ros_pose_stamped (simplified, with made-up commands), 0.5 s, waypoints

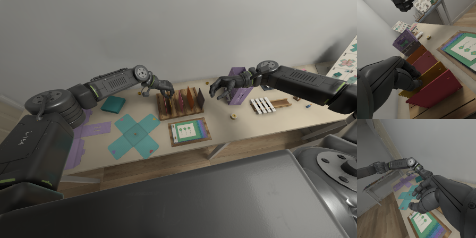R 400 -225 1056, -55 74 -38, 80 59 -1, 17, tips 13 24 105, 18 53 105, 3 54 105, -10 54 102, -23 56 92. L 554 -53 910, 0 -14 -99, -2 99 -14, 0, tips 12 -34 104, 20 -43 106, 5 -44 105, -9 -34 53, -18 -33 48. Base. Head -12 60. Camera 119 -15 1420, 49 -10 -87, -20 -98 0
right_pose: {position: {x: 0.3997, y: -0.2249, z: 1.0561}, orientation: {x: -0.377, y: -0.741, z: -0.247, w: 0.498}}
right_gripper: {position: 0.0166}
right_thumb: {thumb_x: 0.0128, thumb_y: 0.0245, thumb_z: 0.1047}
right_index: {index_x: 0.0179, index_y: 0.0533, index_z: 0.1053}
right_middle: {middle_x: 0.0030, middle_y: 0.0539, middle_z: 0.1051}
right_ring: {ring_x: -0.0104, ring_y: 0.0538, ring_z: 0.1024}
right_little: {little_x: -0.0234, little_y: 0.0562, little_z: 0.0921}
left_pose: {position: {x: 0.5540, y: -0.0526, z: 0.9103}, orientation: {x: -0.012, y: 0.998, z: -0.069, w: 0.000}}
left_gripper: {position: 0.0000}
left_thumb: {thumb_x: 0.0124, thumb_y: -0.0338, thumb_z: 0.1040}
left_index: {index_x: 0.0203, index_y: -0.0430, index_z: 0.1057}
left_middle: {middle_x: 0.0050, middle_y: -0.0437, middle_z: 0.1046}
left_ring: {ring_x: -0.0085, ring_y: -0.0338, ring_z: 0.0530}
left_little: {little_x: -0.0176, little_y: -0.0326, little_z: 0.0481}
base: {forward: 0.0000, left: 0.0000, turn_left: 0.000}
head: {pan: -0.205, tilt: 1.048}

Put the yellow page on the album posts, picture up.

right_gripper: {position: 0.0165}
right_thumb: {thumb_x: 0.0126, thumb_y: 0.0246, thumb_z: 0.1047}
right_middle: {middle_x: 0.0031, middle_y: 0.0531, middle_z: 0.1053}
right_ring: {ring_x: -0.0104, ring_y: 0.0537, ring_z: 0.1025}
left_pose: {position: {x: 0.5543, y: -0.0534, z: 0.9324}, orientation: {x: -0.011, y: 0.998, z: -0.069, w: 0.000}}
left_thumb: {thumb_x: 0.0142, thumb_y: -0.0476, thumb_z: 0.0986}
left_index: {index_x: 0.0174, index_y: -0.0349, index_z: 0.1017}
left_middle: {middle_x: 0.0047, middle_y: -0.0389, middle_z: 0.1020}
left_ring: {ring_x: -0.0084, ring_y: -0.0336, ring_z: 0.0492}
left_little: {little_x: -0.0174, little_y: -0.0328, little_z: 0.0442}
base: {forward: 0.0000, left: -0.0001, turn_left: 0.000}
head: {pan: -0.206, tilt: 1.047}
